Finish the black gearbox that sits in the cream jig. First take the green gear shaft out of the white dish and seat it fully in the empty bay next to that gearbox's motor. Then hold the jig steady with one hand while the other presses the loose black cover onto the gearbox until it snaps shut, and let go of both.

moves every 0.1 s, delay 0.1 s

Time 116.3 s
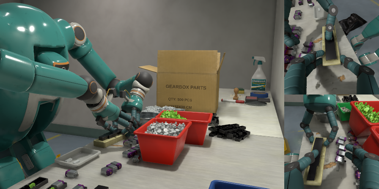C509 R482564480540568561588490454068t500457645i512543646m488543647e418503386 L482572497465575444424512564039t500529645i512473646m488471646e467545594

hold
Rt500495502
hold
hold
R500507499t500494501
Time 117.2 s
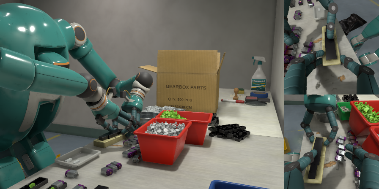C509 R482562479540570560588489453073t500452646i512543646m488543647e417502385 L482572497465575444424512564040t500529646i512473646m488471647e467545594

R489472487t500504499 Lt500503500i500496500m500497500
R487474484e483472487 Lt500504500i500495500m500496500
R486476482t500502500 Lt500511500i500488500m500490500
R485478481
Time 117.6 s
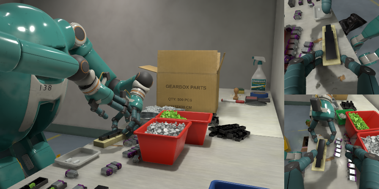C509 R477549474541569559588487453071t500455646i512543646m488543647e412492380 L482571497465575444424512564046t500532646i512470646m488468647e467545594

R486479482t500501500 L500500500
R488483486 L501495502
R491488490 L503489504e502499501
R496494495 L505483507
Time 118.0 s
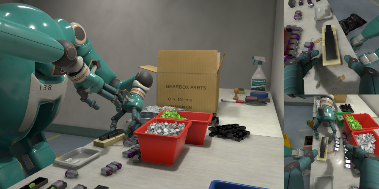C509 R471540466542569559588487454070t500456646i512543646m488543647e402482376 L482571497465575444424512564065t500542646i512460646m488460647e467545594

R499498499 L506478510
R500500500 L508475513
L509474514
L509476514
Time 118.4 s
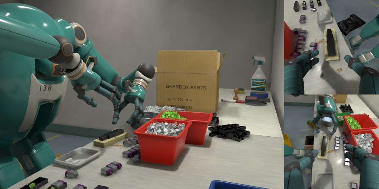C509 R470539465541569559588487454070t500456646i512543646m488543647e400480375 L485561502465575444424512564065t500542646i512460646m488460647e470542597

L509477514
L508480513
L506485510
L503492505
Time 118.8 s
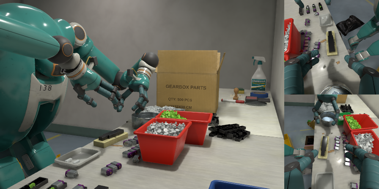C509 R470539465541569559588487454070t500456646i512543646m488543647e400480375 L488551508465575443424512563065t500542646i512460646m488460647e473536600

hold
hold
hold
hold
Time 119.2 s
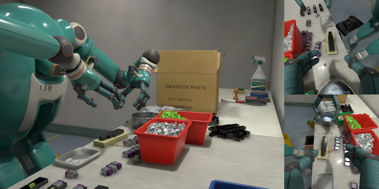C509 R470539465541569559588487454070t500456646i512543646m488543647e400480375 L489549509465575443424512564065t500542646i512460646m488460647e474535601

hold
hold
hold
hold
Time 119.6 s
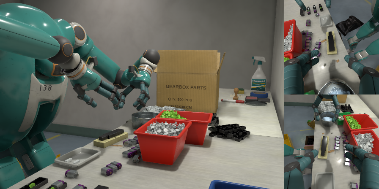C509 R470539465541569559588487454070t500456646i512543646m488543647e400480375 L489549509465575443424512564065t500542646i512460646m488460647e474535601

hold
hold
hold
hold
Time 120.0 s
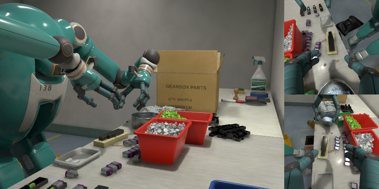C509 R470539465541569559588487454070t500456646i512543646m488543647e400480375 L489549509465575443424512564065t500542646i512460646m488460647e474535601

done
